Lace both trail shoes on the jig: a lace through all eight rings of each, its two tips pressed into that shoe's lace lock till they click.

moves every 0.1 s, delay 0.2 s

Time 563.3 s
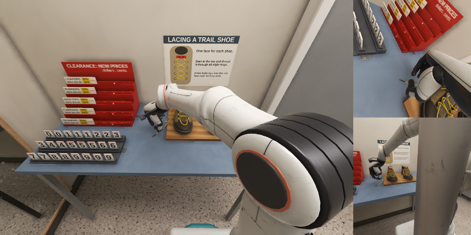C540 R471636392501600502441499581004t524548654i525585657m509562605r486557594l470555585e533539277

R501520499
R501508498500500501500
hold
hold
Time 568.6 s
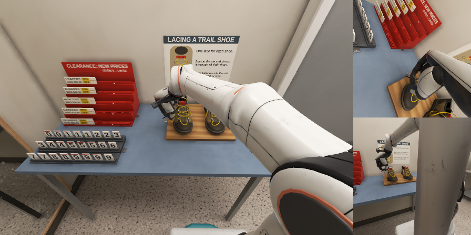C540 R490610392516597517443495582000t523558655i527575657m509564589r486561579l469559573e539537261

R502493512514503482500
R502494513514503481500
R502496512514503481500
R502496513514503481500
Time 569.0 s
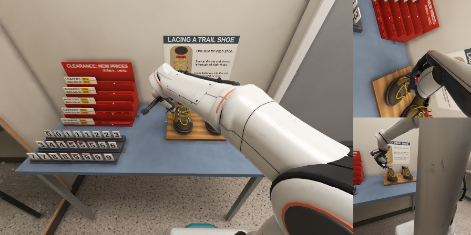C540 R493605398540585533446493584000t523558655i527575657m509564589r486561579l469559573e538537263

R502496513514502481500
R503496515515503479500
R504496516516503478500
R504496518517503477500
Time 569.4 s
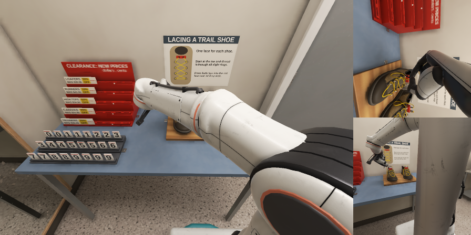C540 R495602405563563546448490585000t523558655i527575657m509564589r486561579l469559573e533538269

R505497520519504475500
R506497523521504472500
R508500525518503475500
R511505526513502482500
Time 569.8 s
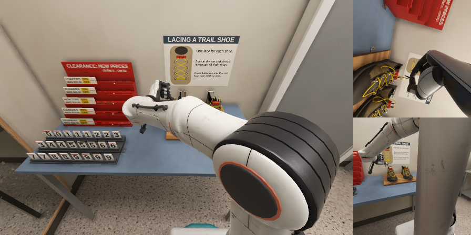C540 R498598414581525553449486585000t523558655i527575657m509564589r486561579l469559573e523541281

R514510526508501490500
R515514525
R512516520501500498500
R508516510
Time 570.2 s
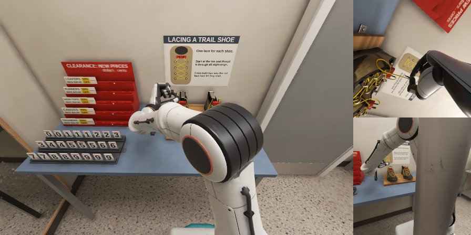C540 R503600425585498552448483584000t523558655i527575657m509564589r486561579l469559573e517547293

R504514504
hold
hold
R501499499
